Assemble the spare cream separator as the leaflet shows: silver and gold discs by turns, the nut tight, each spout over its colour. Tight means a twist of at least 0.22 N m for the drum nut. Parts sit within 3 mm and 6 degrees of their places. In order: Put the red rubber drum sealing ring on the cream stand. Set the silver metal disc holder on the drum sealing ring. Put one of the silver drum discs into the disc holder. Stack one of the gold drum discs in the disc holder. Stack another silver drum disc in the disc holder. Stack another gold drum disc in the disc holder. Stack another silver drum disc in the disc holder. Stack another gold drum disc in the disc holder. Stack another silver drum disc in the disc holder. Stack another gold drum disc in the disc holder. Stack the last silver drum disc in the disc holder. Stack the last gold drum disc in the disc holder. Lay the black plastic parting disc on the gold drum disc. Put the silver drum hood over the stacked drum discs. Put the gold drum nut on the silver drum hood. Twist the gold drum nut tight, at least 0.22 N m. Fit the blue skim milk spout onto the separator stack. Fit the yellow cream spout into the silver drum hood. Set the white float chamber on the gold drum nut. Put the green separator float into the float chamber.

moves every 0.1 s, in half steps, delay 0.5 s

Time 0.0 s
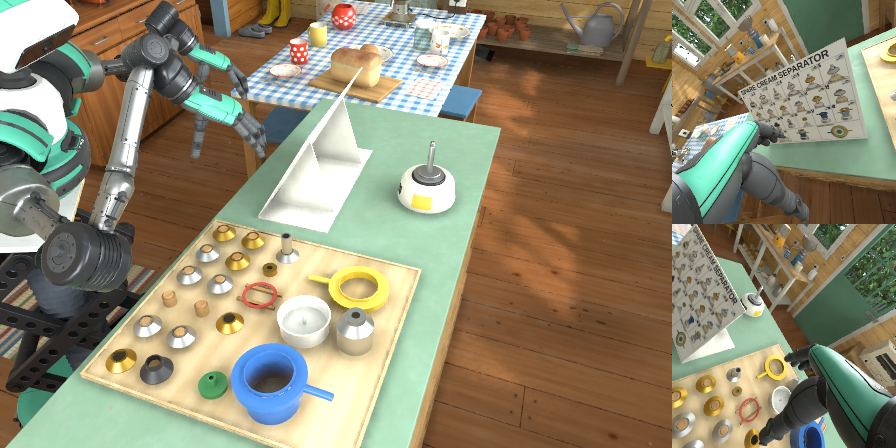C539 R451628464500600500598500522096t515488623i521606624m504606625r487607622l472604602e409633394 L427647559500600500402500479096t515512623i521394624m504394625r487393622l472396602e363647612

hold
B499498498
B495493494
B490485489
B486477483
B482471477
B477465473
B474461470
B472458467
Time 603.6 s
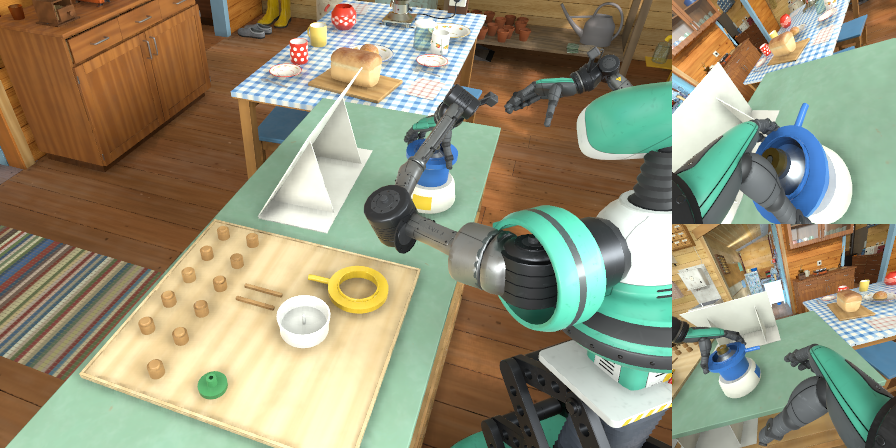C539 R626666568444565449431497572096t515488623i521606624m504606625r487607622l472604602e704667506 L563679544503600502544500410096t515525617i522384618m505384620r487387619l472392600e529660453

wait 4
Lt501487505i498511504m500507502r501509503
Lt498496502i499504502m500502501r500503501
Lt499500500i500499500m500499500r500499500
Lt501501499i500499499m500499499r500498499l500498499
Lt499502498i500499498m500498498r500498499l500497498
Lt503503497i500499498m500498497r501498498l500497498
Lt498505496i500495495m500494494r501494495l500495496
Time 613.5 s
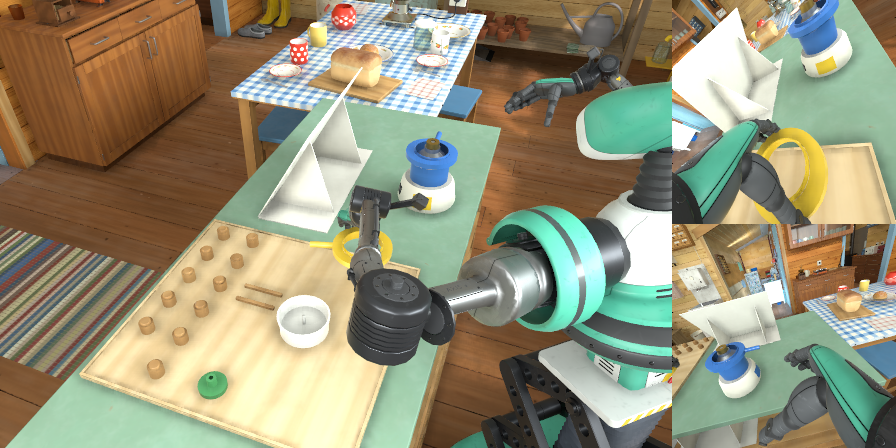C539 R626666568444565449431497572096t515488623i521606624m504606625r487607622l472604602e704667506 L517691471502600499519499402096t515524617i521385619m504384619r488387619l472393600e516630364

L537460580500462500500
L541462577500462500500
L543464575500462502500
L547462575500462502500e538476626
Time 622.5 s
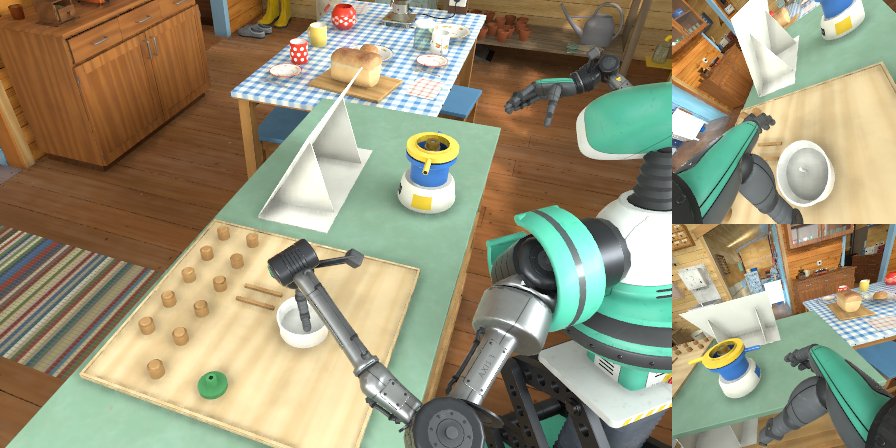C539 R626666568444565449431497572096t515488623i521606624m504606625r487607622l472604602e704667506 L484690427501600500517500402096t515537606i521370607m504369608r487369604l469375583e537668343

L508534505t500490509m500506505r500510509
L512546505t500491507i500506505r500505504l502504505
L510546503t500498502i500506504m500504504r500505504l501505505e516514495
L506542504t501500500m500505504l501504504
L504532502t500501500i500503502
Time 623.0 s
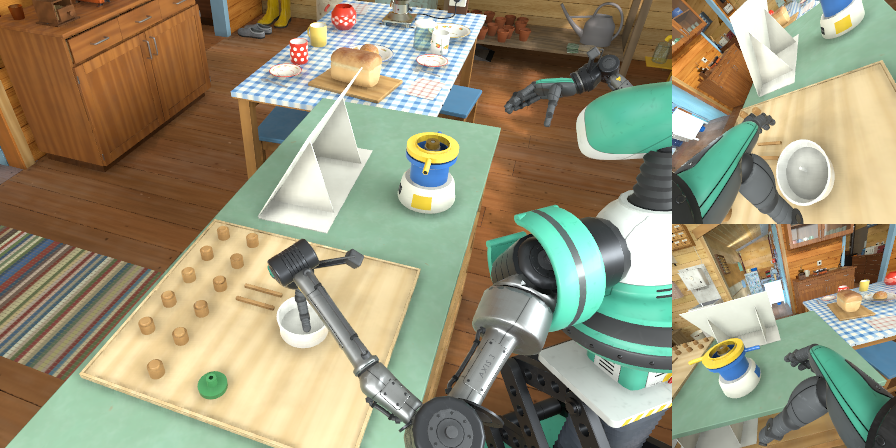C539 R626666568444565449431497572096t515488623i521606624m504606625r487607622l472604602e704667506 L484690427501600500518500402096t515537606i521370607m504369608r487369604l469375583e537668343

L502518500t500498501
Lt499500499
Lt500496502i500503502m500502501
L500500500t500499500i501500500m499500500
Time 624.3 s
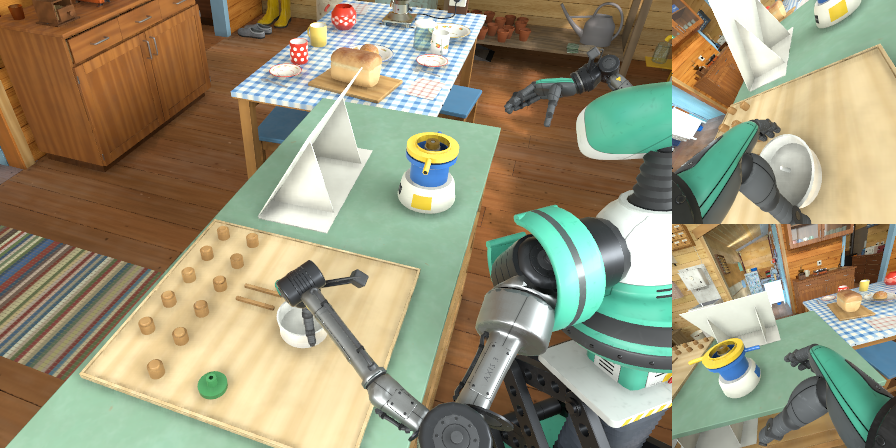C539 R626666568444565449431497572096t515488623i521606624m504606625r487607622l472604602e704667506 L486703428501600500518500402096t515521618i521385618m504385620r488384616l472386596e541670342

Lt500495503i500507503m500506501r500506501l501505503
Lt500494503i500507502m500505500r500506500l501504502
Lt500494503i500503501m500505500r500505500
Lt500498501i500499500m500505500r500505500
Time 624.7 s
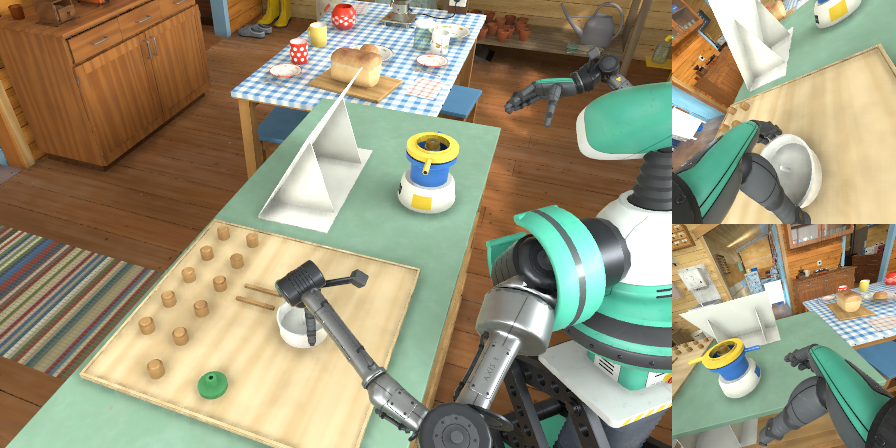C539 R626666568444565449431497572096t515488623i521606624m504606625r487607622l472604602e704667506 L486703428501600500518500402096t515519619i521389622m504390624r488390620l472392600e541670342

Lt500496501i500503501m500501500r500505500
Lt500488504i500510503m500502501l500504502
Lt500477506i500514504m500504501r500502500l500505503
Lt500470506i499515503m500507500r500503501l500504502
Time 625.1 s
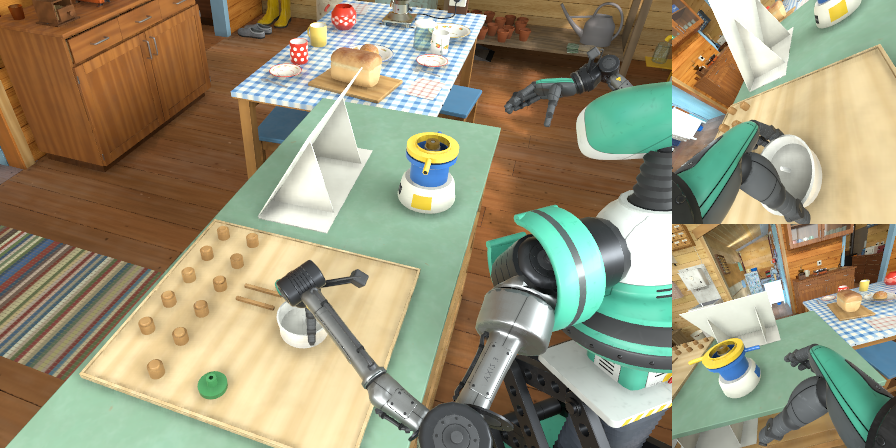C539 R626666568444565449431497572096t515488623i521606624m504606625r487607622l472604602e704667506 L486703428501600500518500402096t515517621i521396625m504397625r488398622l472398604e541670342

L500500498m500506500
L498494500
L498484500t500473505m500507500
L500472500t500474505
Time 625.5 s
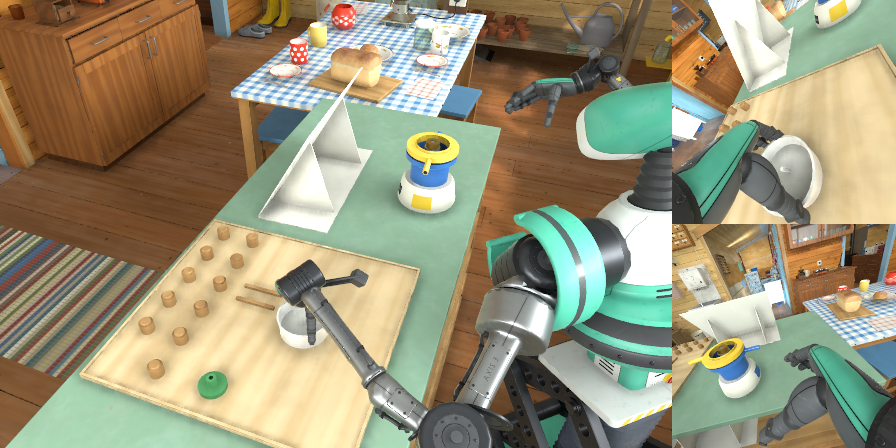C539 R626666568444565449431497572096t515488623i521606624m504606625r487607622l472604602e704667506 L486703428501600500518500402096t515516621i521397625m504399626r488401621l472400605e541670342

L502464500
L502466500
L500474500
L500486500
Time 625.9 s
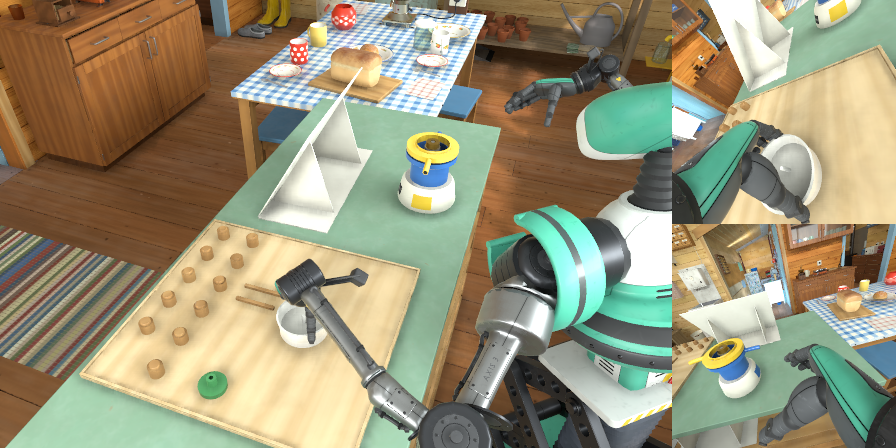C539 R626666568444565449431497572096t515488623i521606624m504606625r487607622l472604602e704667506 L486702428501600499518499402096t515514623i521398625m504398625r487400622l473407608e541670342

Le498506504
L500498500t498475505m501508501
hold
L500498500
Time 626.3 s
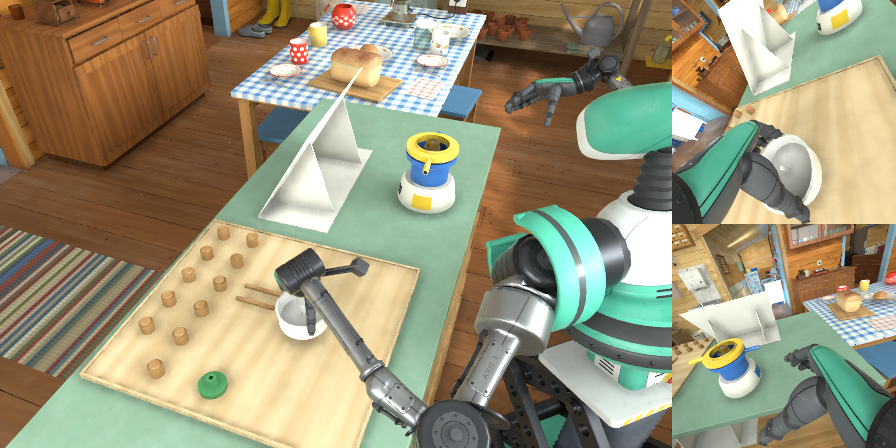C539 R626666568444565449431497572096t515488623i521606624m504606625r487607622l472604602e704667506 L486696428500600500518500402096t515514623i521398625m504398625r487400622l473407608e539669342

L507492510
L513484521
L522478537
L533474550500502500500
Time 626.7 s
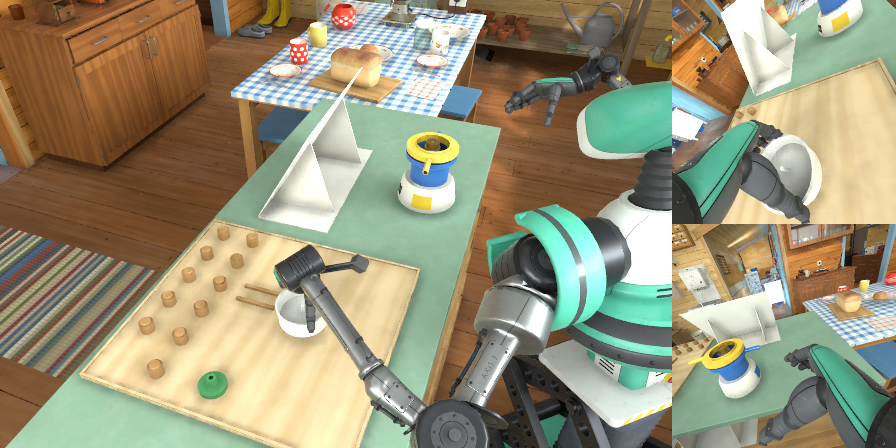C539 R626666568444565449431497572096t515488623i521606624m504606625r487607622l472604602e704667506 L486694428501600500518500402096t515514622i521398625m504398625r487400622l473407608e539669342

L542470565e465486520
L549468577e456486531
L556464585
L558462588500502500500
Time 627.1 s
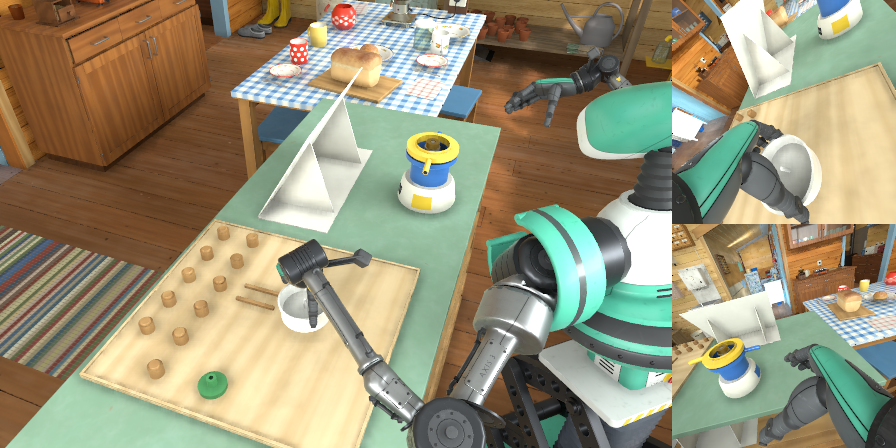C539 R626666568444565449431497572096t515488623i521606624m504606625r487607622l472604602e704667506 L488692431501600500518500402096t514514622i521398625m504399625r487400622l473407608e538668343

L560462590
L560460592500502500500
L560460592
L560462590500502500500
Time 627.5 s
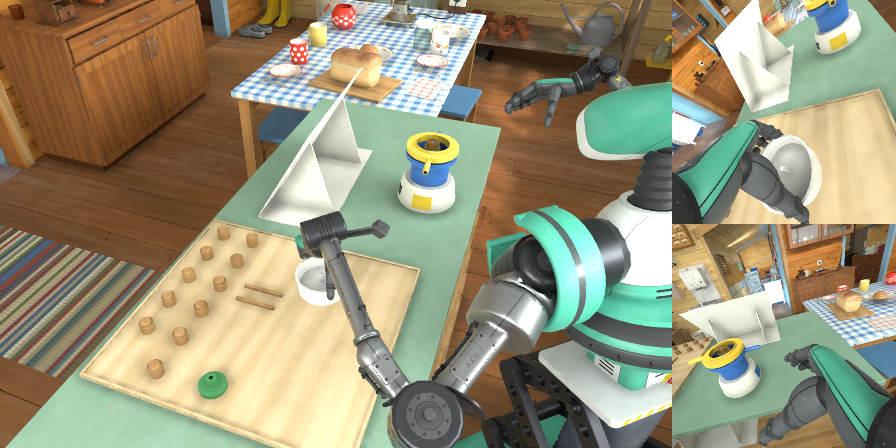C539 R626666568444565449431497572096t515488623i521606624m504606625r487607622l472604602e704667506 L497686445501600499517499401096t514514622i521398625m504399625r487400622l473406607e531665347

L560462590
L560460592
L560460592500502500500
L560462590
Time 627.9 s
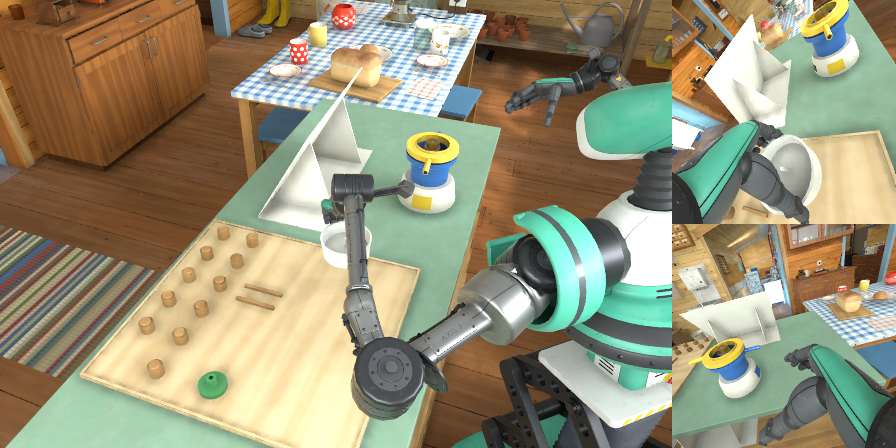C539 R626666568444565449431497572096t515488623i521606624m504606625r487607622l472604602e704667506 L510678463501600498515498401096t514514622i521398625m504399625r487400622l473406607e519657358

L560462590e489442603
L560462590e499440602
L560460592500502500500t500475505r501504501e509438606
L560466592
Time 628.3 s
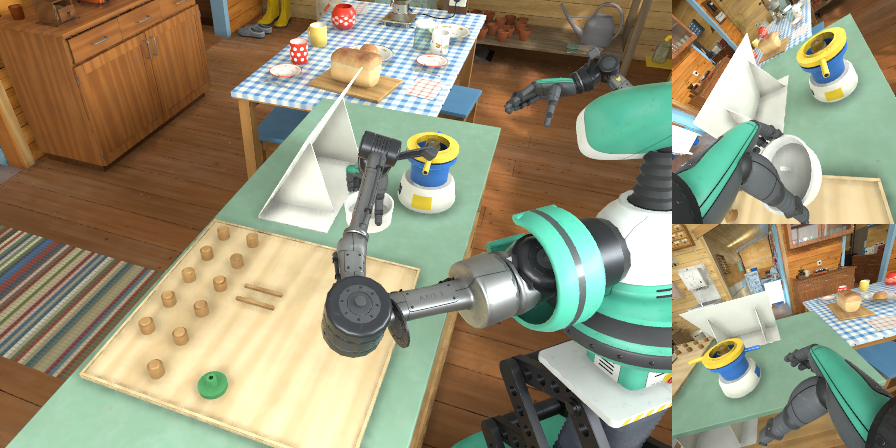C539 R626666568444565449431497572096t515488623i521606624m504606625r487607622l472604602e704667506 L522671482501600498515498401096t514514622i521398625m504399625r487400622l473406607e508646377

L560466594
L562474592
L562480594502502500500e540466596
L562486594e548470593
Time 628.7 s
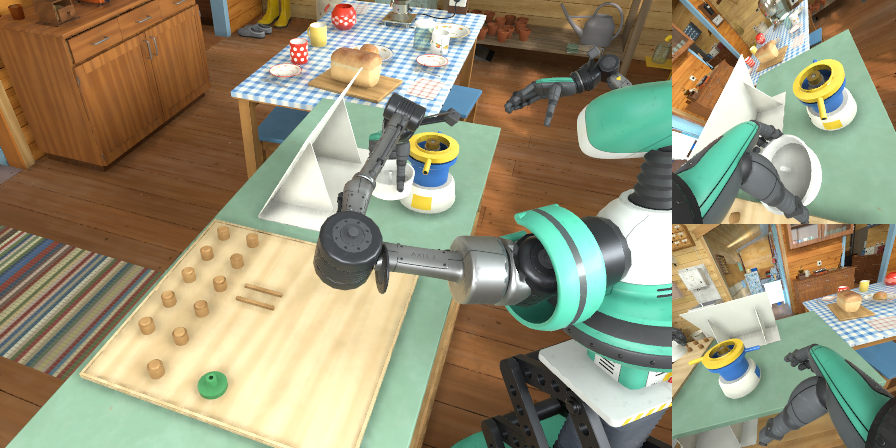C539 R626666568444565449431497572096t515488623i521606624m504606625r487607622l472604602e704667505 L535663501501600497514497401096t514514622i521398625m504398625r487400622l473406607e505634398

L556490589500502500500e552478587
L551496581e551488579
L543498567e546492563
L533504552
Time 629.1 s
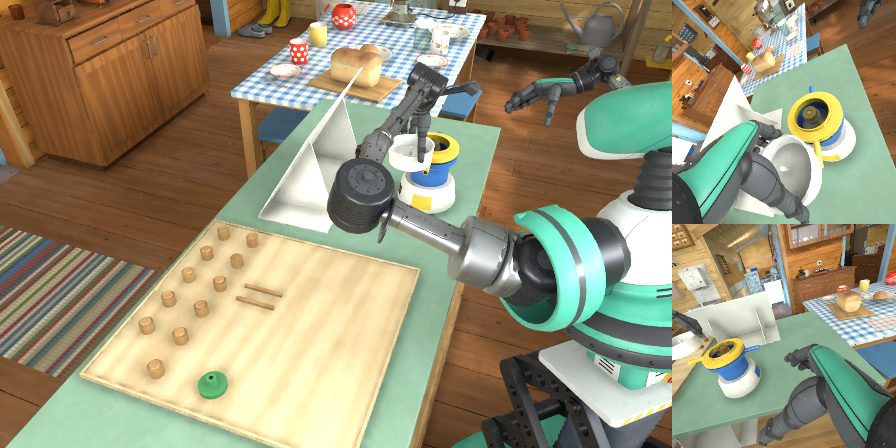C539 R626666568444565449431497572096t515488623i521606624m504606625r487607622l472604602e704667506 L548657520501600496513496401096t515514622i521398625m504398625r488400622l473406607e511624421

L518514533
L507518518
L500514504
hold
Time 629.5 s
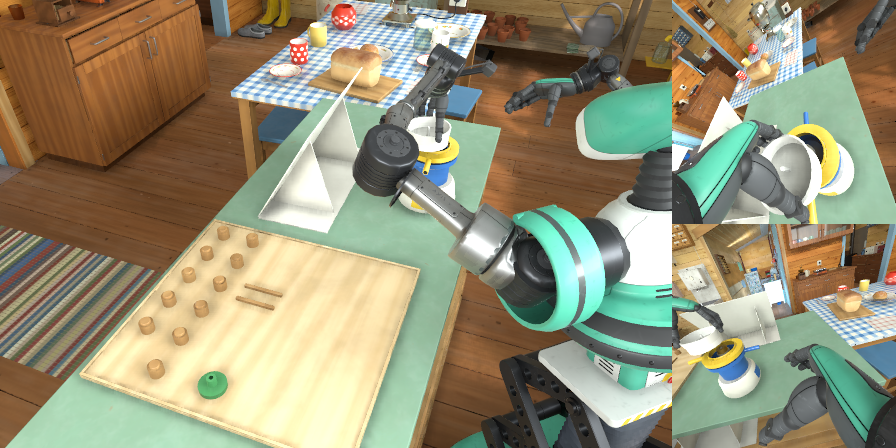C539 R626666569444565449431497572096t515488623i521606624m504606625r487607622l472604602e704667506 L560655538502600495511495401096t515514622i521398625m504398625r488400622l473406607e521620439

hold
hold
L500500500
hold
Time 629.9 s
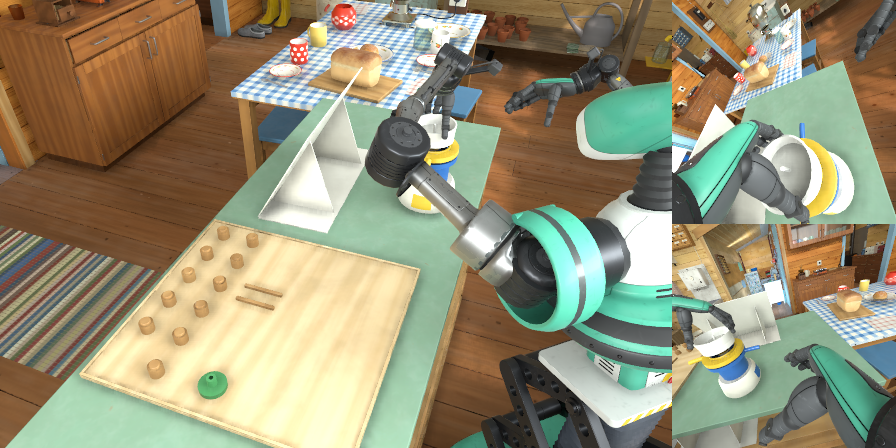C539 R626666568444565449431497572096t515488623i521606624m504606625r487607622l472604602e704667506 L564658544501600495511495401096t515514622i521398625m504398625r488400622l473405607e527620446

hold
hold
L504502498500502504500
L506506498502502506500
L506510498
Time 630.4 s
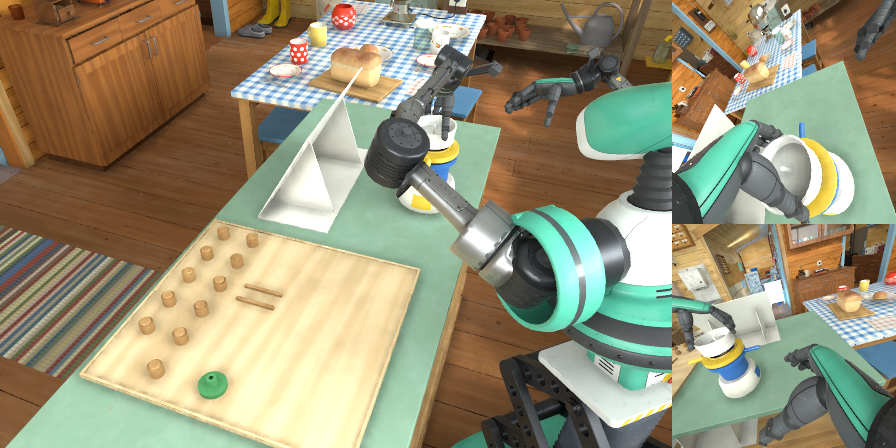C539 R626666568444565449431497572096t515488623i521606624m504606625r487607622l472604602e704667506 L564658544501600496511496401096t515514622i521398625m504398625r488400622l473405607e527620446

L502512500500500502500
L500514500
L500514498
L500508498t500476505m500509501r501503500
hold
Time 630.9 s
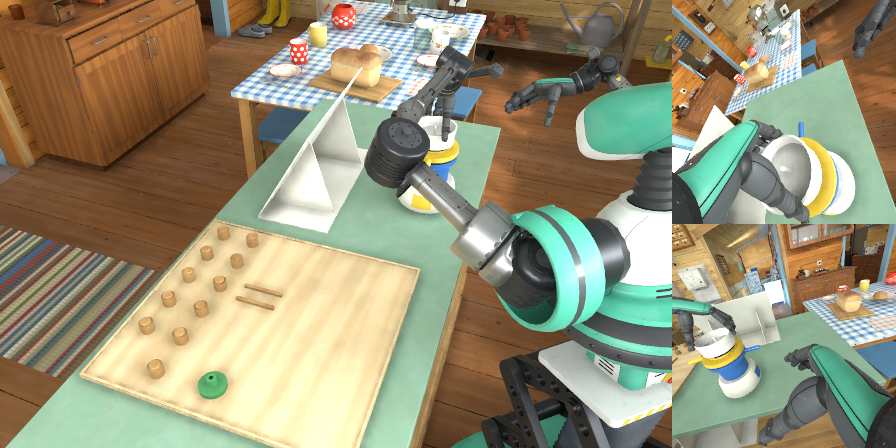C539 R626666568444565449431497572096t515488623i521606624m504606625r487607622l472604602e704667506 L564659544499600496511496401096t515514622i521398625m504398625r488400622l473405607e527620446

hold
hold
hold
L500502500
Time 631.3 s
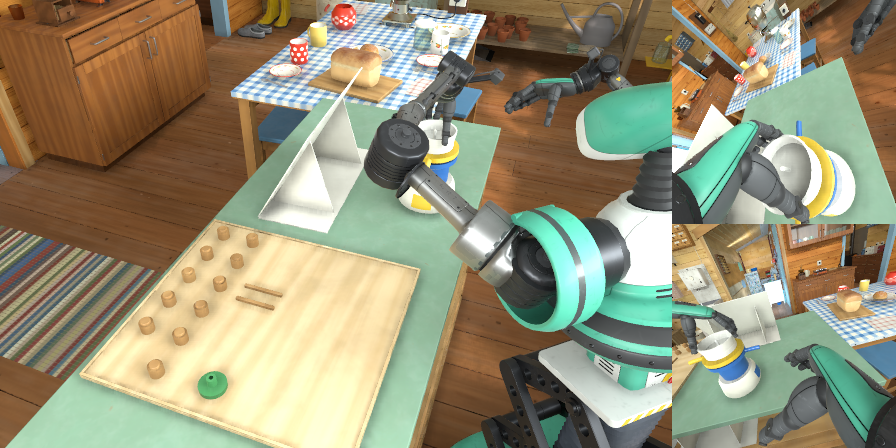C539 R626666568444565449431497572096t515488623i521606624m504606625r487607622l472604602e704667506 L565662544498600496511497401096t515514622i521398625m504398625r488400622l473405607e527621447

hold
L500502498
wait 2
L500502500
hold
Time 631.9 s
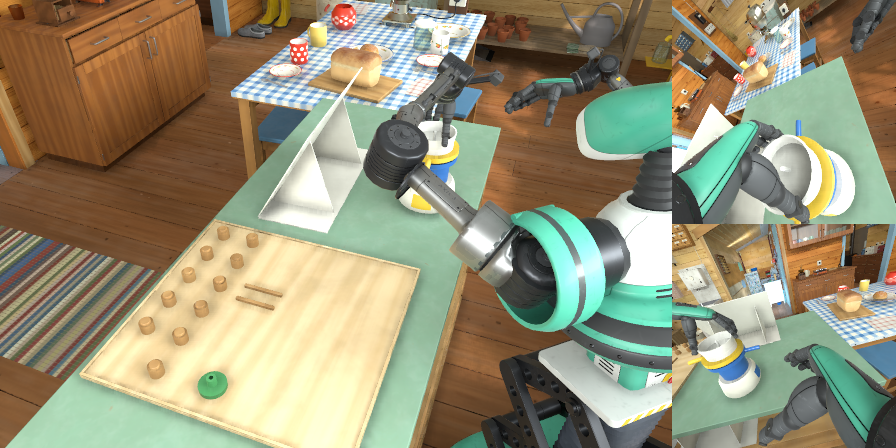C539 R626666568444565449431497572096t515488623i521606624m504606625r487607622l472604602e704667506 L565663544498600496511497401096t515514622i521398625m504399626r488400622l473405607e527621447

hold
L500500498t500477505r500504501
L500498496
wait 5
L500500498
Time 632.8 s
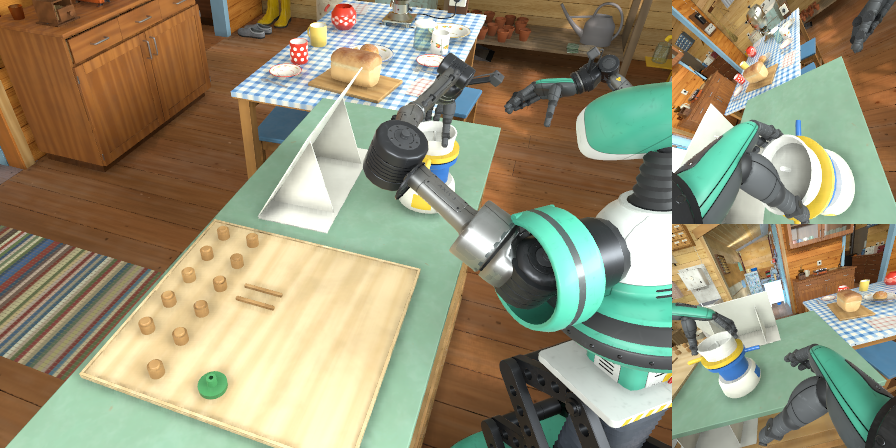C539 R626666568444565449431497572096t515488623i521606624m504606625r487607622l472604602e704667506 L565663544498600497511497401096t515514622i521398625m504399626r488400622l473405607e526621446

L502500494
hold
hold
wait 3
L502500500
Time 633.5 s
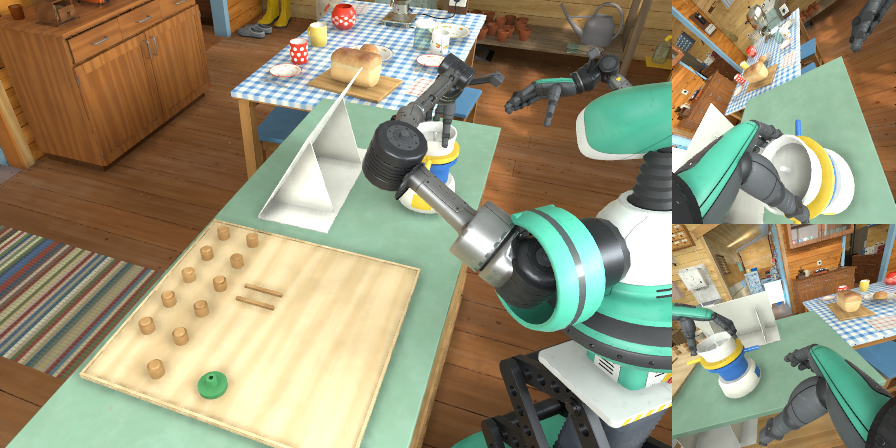C539 R626666568444565449431497572096t515488623i521606624m504606625r487607622l472604602e704667506 L565663543498600497511497401096t515514622i521398625m504399626r488400622l473405607e526621446

L500500502
L500500502
L500500504
Lt499477505r501503500
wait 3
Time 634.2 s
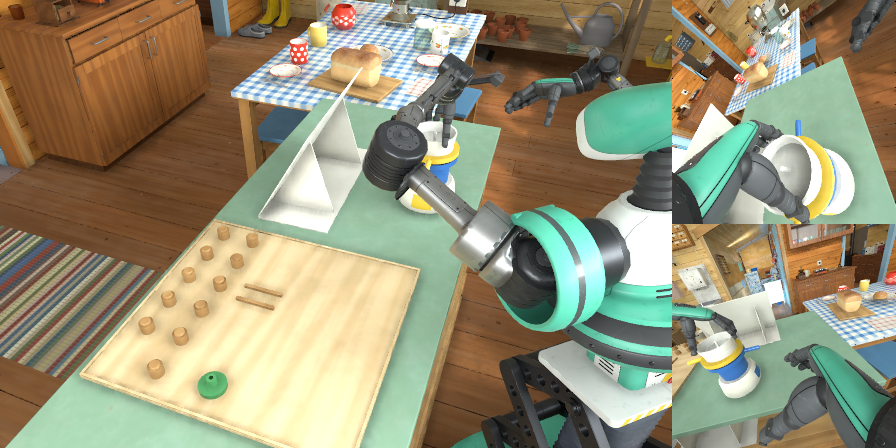C539 R626666568444565449431497572096t515488623i521606624m504606625r487607622l472604602e704667506 L565663543498600497511497401096t515514622i521398625m504399626r488400622l473405607e526621446

hold
hold
L500500502
hold
L500500502
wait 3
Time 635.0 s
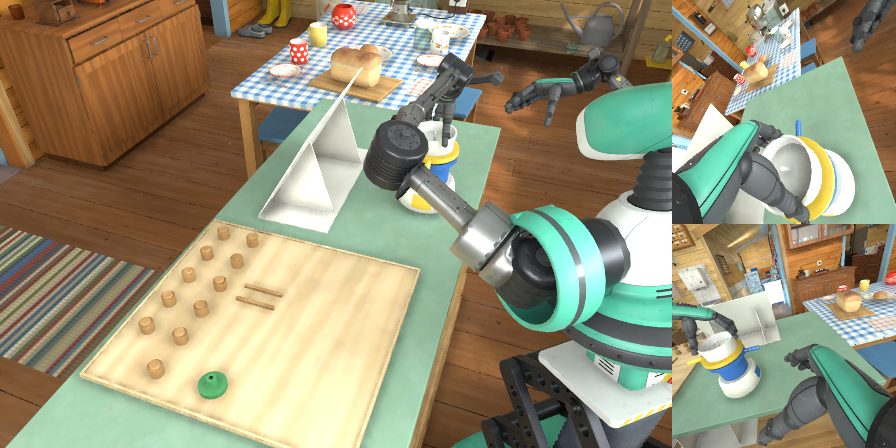C539 R626666568444565449431497572096t515488623i521606624m504606625r487607622l472604602e704667506 L565663544498600496511497401096t515514622i521399625m504399626r488401622l473405607e526622447

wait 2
Lt499489503i499506501m501504500r500502500l500499500
Lt501500500i500501500m500501500r500501500l500499500
Lt500501500i500499500m500499500r500499500
Lt500501499i500498500m500498500r500498500l500499499
Lt499502499i500498500m500497500r500497500l500497499
Lt500502499i500498500m500497500r500496500l500496498
Lt500507496i500489495m500490496r500487496l499489495
Lt500509494i500483489m500486492r500486494l499482488
Lt503507495i500487491m500487492
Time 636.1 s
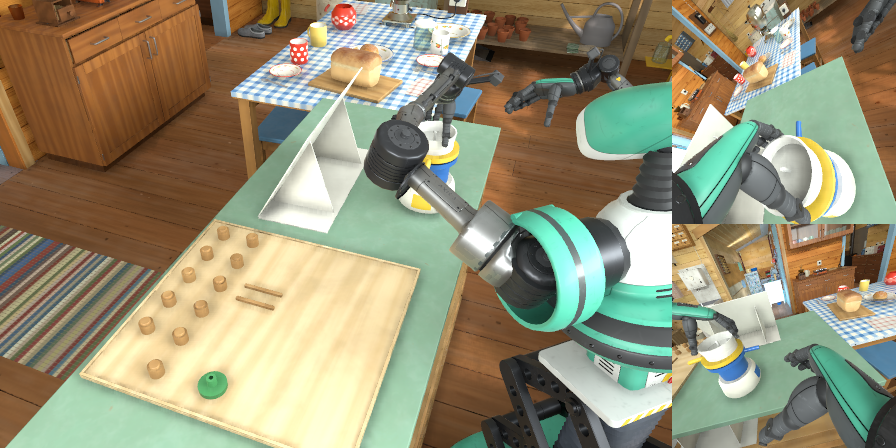C539 R626666568444565449431497572096t515488623i521606624m504606625r487607622l472604602e704667506 L565663544498600497511497401096t515517621i521397625m504398626r488400622l473405607e527622447

Lt500503498i500495496r500492495
hold
hold
Lt500499499
